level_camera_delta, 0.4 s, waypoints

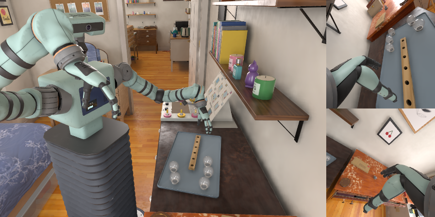R -153 219 462, 0 100 0, 88 0 -48, 81, tips 13 -10 103, 18 89 104, 3 90 105. L 202 606 1009, -1 100 1, -42 -1 91, 80, tips 12 7 104, 18 -85 105, 3 -86 105. Base. Camera 713, -1 43 90, 100 2 0

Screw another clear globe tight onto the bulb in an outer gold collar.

R499501499500500500500 L497513336500476500500t500500500i500501501m500500500 B500500500
